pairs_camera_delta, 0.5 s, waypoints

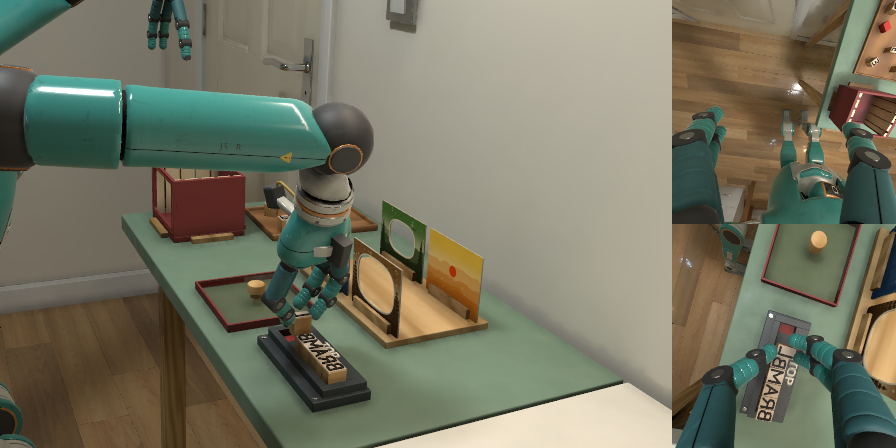R -43 98 898, -19 77 61, 70 -33 63, 14, tips 0 -16 145, 12 13 146, -12 18 147. L -309 -332 1458, -6 94 33, 53 31 -79, 126, tips 0 75 145, 12 -74 147, -12 -74 147. Base. Camera 1254, 6 -94 -33

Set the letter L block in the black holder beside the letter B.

R: position x=+0 y=+19 z=+4 rotation rx=+0.1 ry=-0.1 rz=-0.2 grip=-14 thumb thumb_x=+0 thumb_y=+3 thumb_z=-1 index index_x=+0 index_y=+0 index_z=+0 middle middle_x=+0 middle_y=-6 middle_z=-2 | L: position x=+0 y=+0 z=+0 | base forward=+0 left=+0 turn_left=+0.0
